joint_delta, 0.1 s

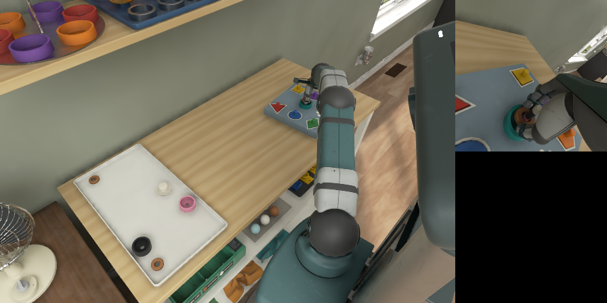R joints 61 62 53 29 10, 456 -663 73, 9 4 -99, 37 -93 0, 27, tips 15 26 124, 24 68 125, 7 68 125. Torso joints 619. Base. Camera 16 422 898, 45 -53 -72, -78 -63 -2

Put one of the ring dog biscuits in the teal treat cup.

R500501500500500485t501505499i500497499m500497499 B500500500
